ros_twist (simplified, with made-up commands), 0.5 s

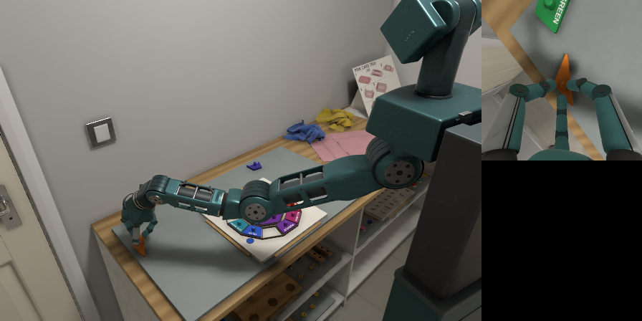R 505 550 58, 18 15 -97, -75 -61 -23, 22, tips 0 -19 152, 16 9 153, -17 10 152. Base. Camera -357 595 785, 78 -37 -51, -45 -89 -4

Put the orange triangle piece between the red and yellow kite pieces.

twist: {linear: {x: -0.001, y: -0.001, z: -0.027}, angular: {x: 0.00, y: 0.00, z: 0.00}}
gripper: {position: 0.000}
thumb: {thumb_x: 0.000, thumb_y: 0.011, thumb_z: 0.000}
index: {index_x: -0.011, index_y: -0.008, index_z: 0.000}
middle: {middle_x: 0.012, middle_y: -0.007, middle_z: 0.000}
cmd_vel: {linear: {x: 0.000, y: 0.000}, angular: {z: 0.000}}
